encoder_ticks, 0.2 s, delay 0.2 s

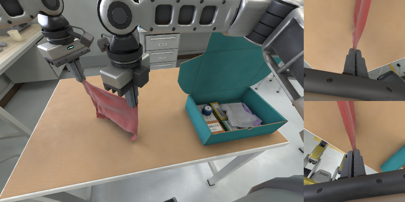R joints 101 25 -88 109 102 -93 43, 367 -46 210, -1 0 -100, 67 -75 -1, 2. L joints 103 20 -96 71 101 -92 -88, 530 99 211, 0 0 -100, -67 75 0, 2. Torso joints 392. Base. Head -17 46. Camera 117 -24 466, 67 -21 -72, -30 -96 0
3199,2335,1047,3293,3212,991,2537,2,3215,2280,952,2856,3203,1002,1046,2,392,0,0,2048,1853,2570

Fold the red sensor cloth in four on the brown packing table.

3202,2353,1068,3230,3214,953,2306,5,3252,2316,938,2897,3233,990,1207,0,391,0,0,2048,1853,2570
